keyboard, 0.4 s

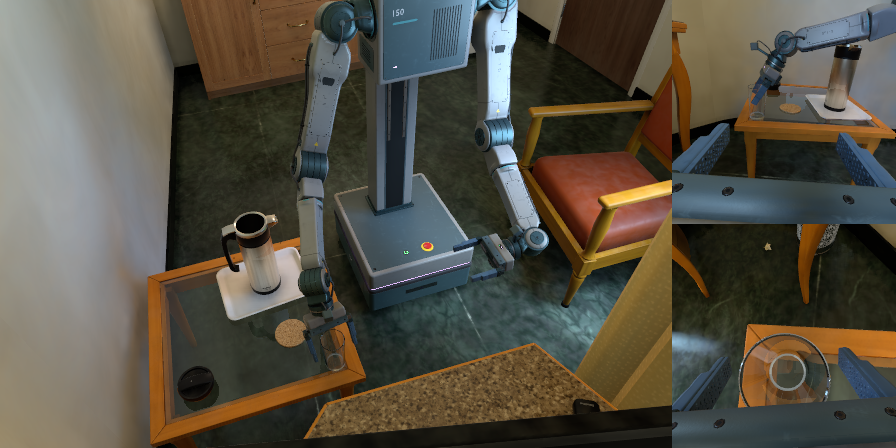R -80 1192 709, 21 87 -45, -91 0 -42, 110. L 308 1084 910, -97 11 -24, -24 0 97, 110. Camera 1692, -5 70 71, 100 6 0

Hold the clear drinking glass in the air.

R> d1 x40
